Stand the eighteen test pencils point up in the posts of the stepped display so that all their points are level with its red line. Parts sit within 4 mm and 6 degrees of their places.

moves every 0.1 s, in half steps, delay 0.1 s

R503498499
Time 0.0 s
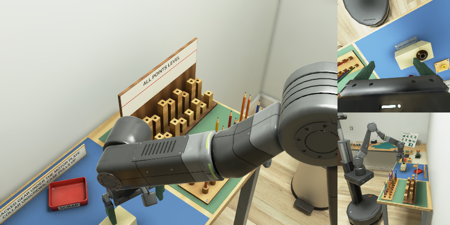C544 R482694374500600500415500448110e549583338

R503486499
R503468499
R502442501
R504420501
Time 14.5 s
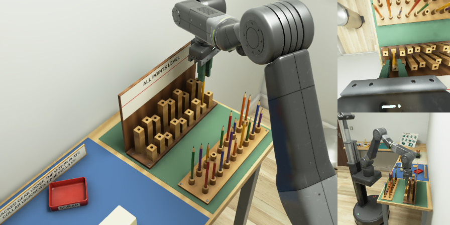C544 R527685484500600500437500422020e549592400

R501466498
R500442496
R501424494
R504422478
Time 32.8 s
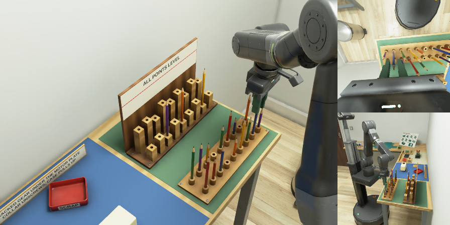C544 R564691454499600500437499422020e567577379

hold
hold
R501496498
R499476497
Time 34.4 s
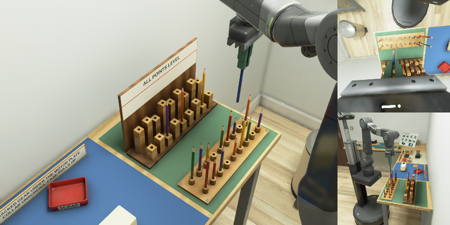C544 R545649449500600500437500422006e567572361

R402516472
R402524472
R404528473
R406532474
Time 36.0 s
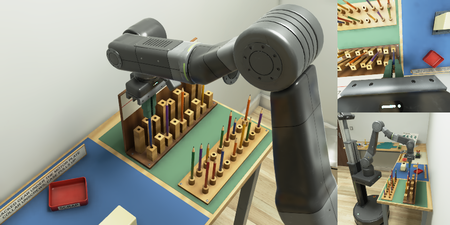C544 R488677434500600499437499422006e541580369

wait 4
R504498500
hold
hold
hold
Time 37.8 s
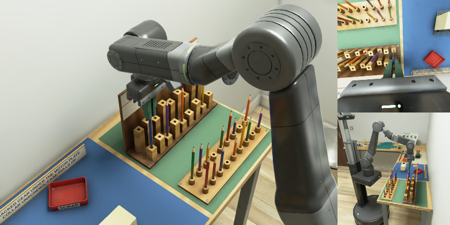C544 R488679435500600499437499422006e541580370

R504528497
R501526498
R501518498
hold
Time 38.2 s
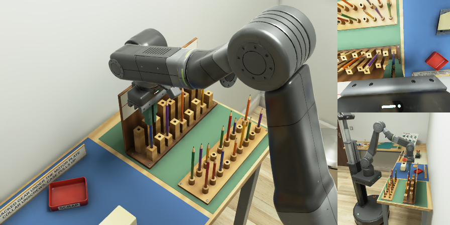C544 R488684435500600499437499422006e539581371

R503500499
hold
hold
R501498498500500500514
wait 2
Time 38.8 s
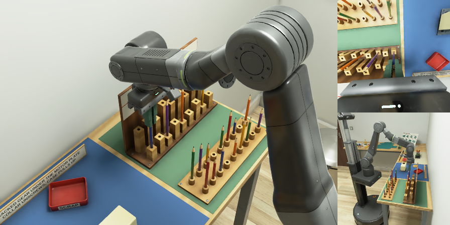C544 R488685435500600499437499422006e539581371

hold
R503500499
hold
R503494499
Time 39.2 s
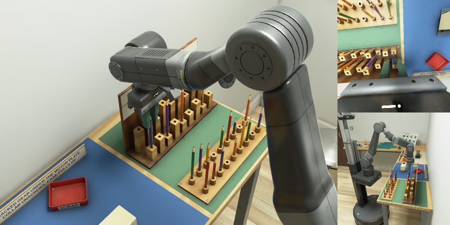C544 R488685434500600499437499422020e539581371

R503476499
R504456495
R522450482
R542454465
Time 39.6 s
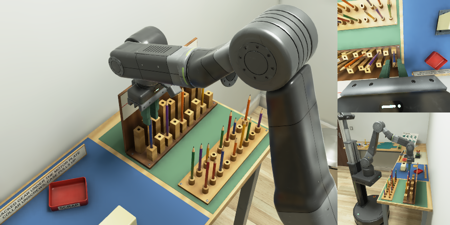C544 R488680434500600499437499422020e541580370

R565472449
R577494437
R582512433
R578528436
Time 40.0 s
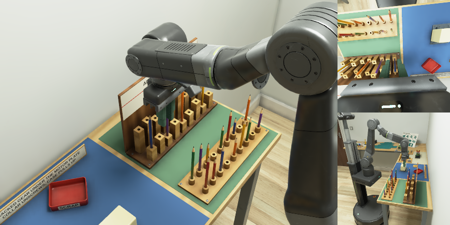C544 R501675424499600500437499422020e553574360

R566546446
R551556460
R528556480
R510548494
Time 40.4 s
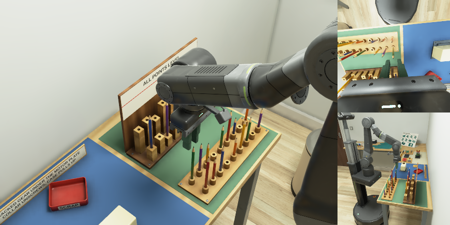C544 R515684413499600500437499422020e561571353

R501534498
R500518500
R500506500
hold
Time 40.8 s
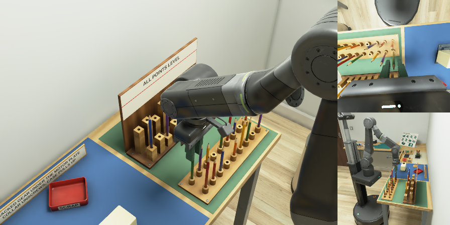C544 R516692412500600499437499422020e558572356

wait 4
R500500500
hold
hold
hold
R501500498500500500480
hold
hold
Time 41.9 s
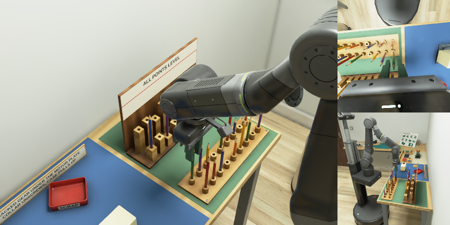C544 R516692412500600499437499422020e557572356

R500498500
hold
hold
R501488498
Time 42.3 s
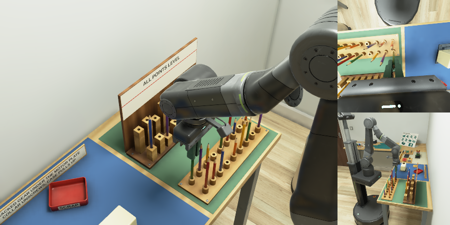C544 R516692412500600499437499422006e557572356

R501466498
R500446500
R502436501
R501436516
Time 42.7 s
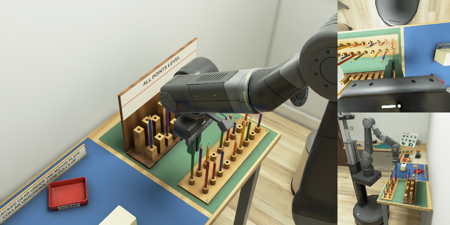C544 R516685412500600500437499422006e561571353

R501440543
R502448570
R501454585
R501462594
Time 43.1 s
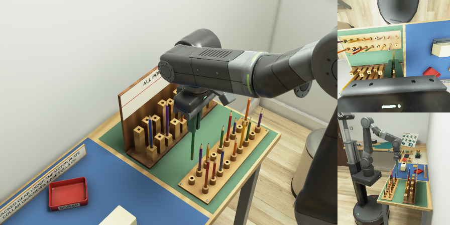C544 R516672421499600499437499422006e563571353

R500468596
R501474598
R501480598
R501490598
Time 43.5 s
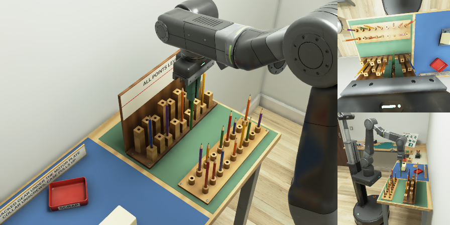C544 R516665442500600499437499422006e557574365

R501500598
R501518589
R502540574
R501550547
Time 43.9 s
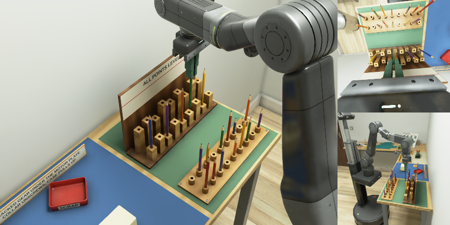C544 R516666463500600499437499422006e550581381

R501546521
R501532503
R501520498
R501510498
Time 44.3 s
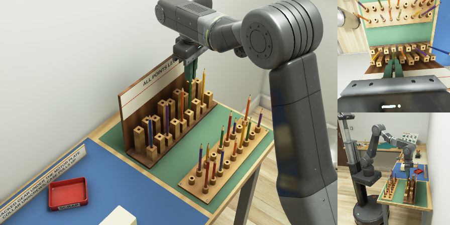C544 R516675470500600499437499422006e547585388

hold
hold
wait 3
R500498496
hold
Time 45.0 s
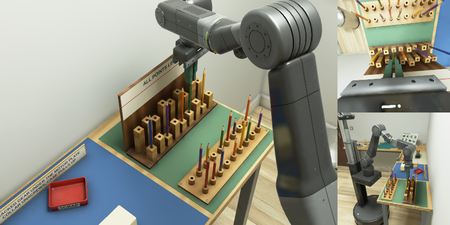C544 R516677470500600499437499422006e547586389

hold
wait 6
R501504498
R501508498
R501512498
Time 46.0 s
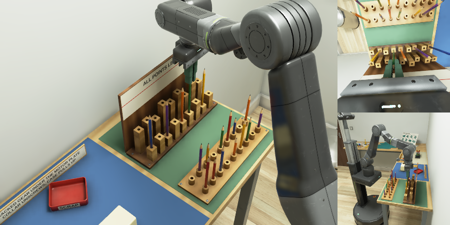C544 R516677470500600499437499422006e547586389

R501514498
R501522498
R501528498
R501526498
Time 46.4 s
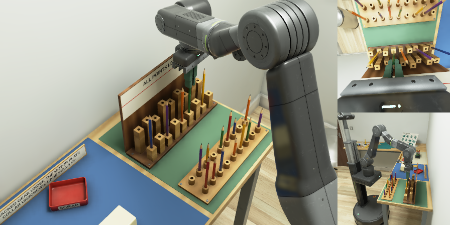C544 R516682470500600499437499422006e546587390

R501518498
R501508498
hold
hold
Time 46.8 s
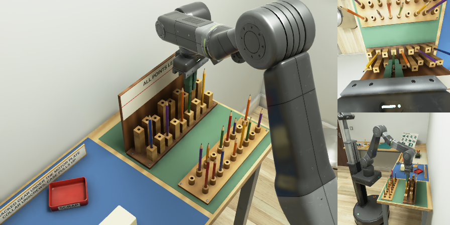C544 R516685470500600499437499422006e546588391

R501498498502500501514
hold
R501498498500500500500
hold
hold
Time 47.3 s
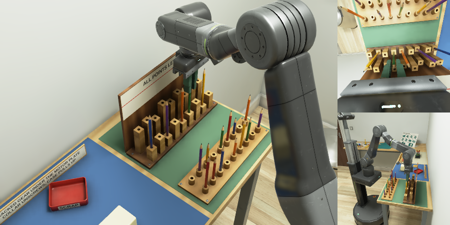C544 R516685470499600500437499422020e546587391

hold
R501494498
R501474498
R501450498
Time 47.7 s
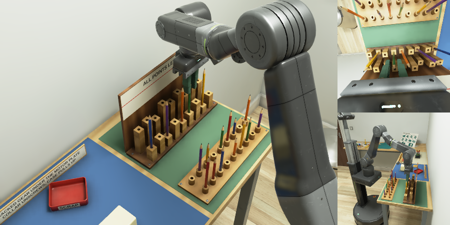C544 R516685470499600499437499422020e546587391

R502428492
R502418481
R506424452
R512442421
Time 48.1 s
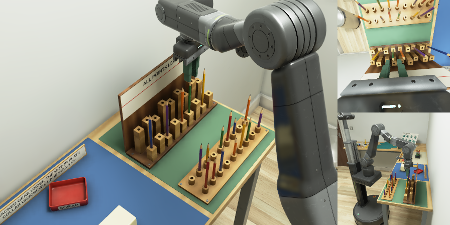C544 R516671468499600500437499422020e548584386

R515462401
R514476393
R513490391
R515498392
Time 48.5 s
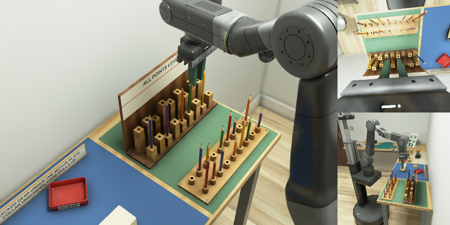C544 R519662449499600500437500422020e556575369

R518506391
R516512390
R514522393
R514532398
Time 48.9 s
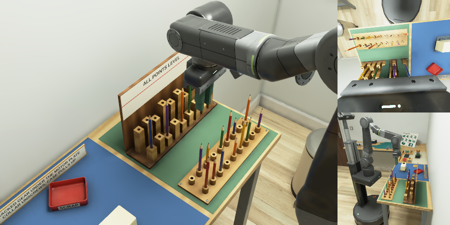C544 R522663425499600500437500422020e567570351

R513550413
R511566432
R505582462
R500590487
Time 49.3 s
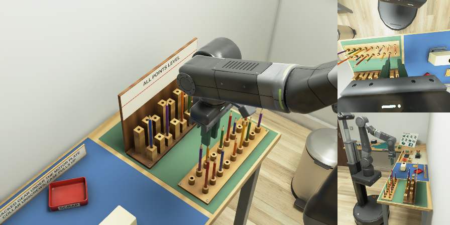C544 R525674406500600500437500422020e574569342

R500578500
R500558500
R500534500
R500518500
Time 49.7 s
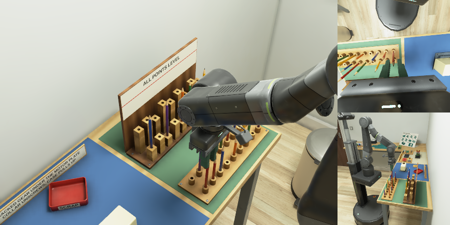C544 R525691404500600500437499422020e566570349

hold
hold
hold
hold
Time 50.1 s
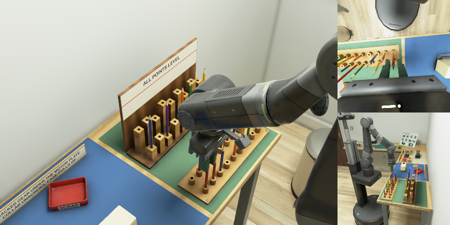C544 R525693404500600500437499422020e564570350

hold
R502500501
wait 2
R500500500
hold
R500500500500500500480
hold
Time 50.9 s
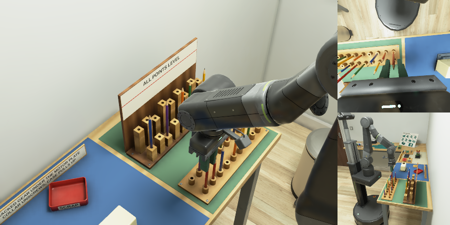C544 R525693405499600500437499422020e564570351

hold
hold
hold
hold
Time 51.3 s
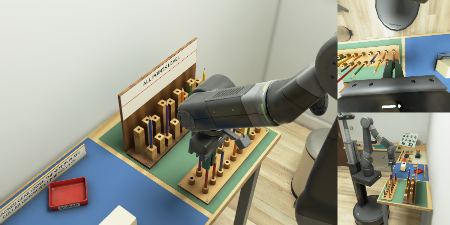C544 R525693405500600500437499422006e564570351

R500496500
R500474500
R501448498
R501422498
R502402501
